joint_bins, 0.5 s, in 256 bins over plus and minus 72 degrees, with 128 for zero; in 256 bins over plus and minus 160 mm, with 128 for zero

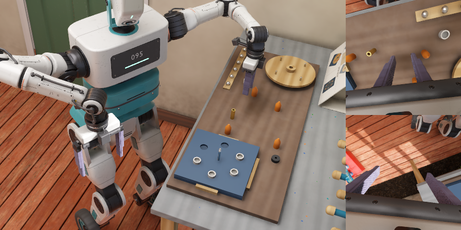R joints -22 128 28 125 120 -72 47, 350 -280 181, 0 0 -100, 0 100 0, 128. L joints 119 101 -112 124 -90 98 -128, 299 441 105, 1 -1 -100, -46 89 -2, 42. Torso joints 362. Base. Camera 1240 -733 1312, -56 47 -68, 61 79 4

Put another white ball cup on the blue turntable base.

128 128 128 128 128 128 128 255 106 159 151 122 122 129 93 85 127 128 128 128
